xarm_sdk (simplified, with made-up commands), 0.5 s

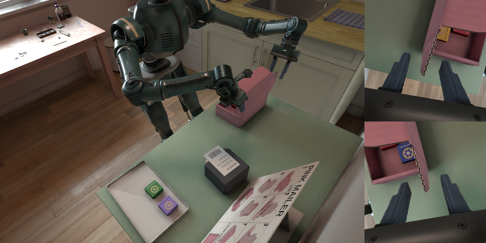R 549 -90 164, 3 46 -89, 100 -7 0, 44. L 554 197 163, 2 -46 -89, -100 -5 0, 44. Base. Camera 915 -695 783, -53 46 -71, 70 71 -7
right.set_servo_cartesian([549.2, -90.3, 163.8, -179.8, -27.6, 85.9])
right.set_gripper_position(344)
left.set_servo_cartesian([553.8, 196.5, 162.7, 179.8, -27.5, -86.9])
left.set_gripper_position(337)
base.move(0.0, 0.0, 0.0)

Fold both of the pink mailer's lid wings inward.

right.set_servo_cartesian([549.2, -85.6, 160.7, -180.0, -27.7, 86.0])
right.set_gripper_position(35)
left.set_servo_cartesian([554.0, 191.5, 159.7, 179.9, -27.6, -86.8])
left.set_gripper_position(28)
base.move(0.0, -0.1, 0.0)
